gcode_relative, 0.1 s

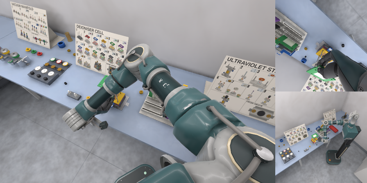R 499 -74 166, 62 -78 1, 1 0 -100, 0, tips 14 40 124, 24 53 125, 6 54 126, -10 43 56, -22 41 51. Base. Head -27 55. Camera 119 -34 718, 51 -26 -82, -45 -89 0

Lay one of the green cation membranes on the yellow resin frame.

G91 G1 X-0.6 Y-0.2 Z-0.6 A0.0 B0.0 C0.0 S0.5
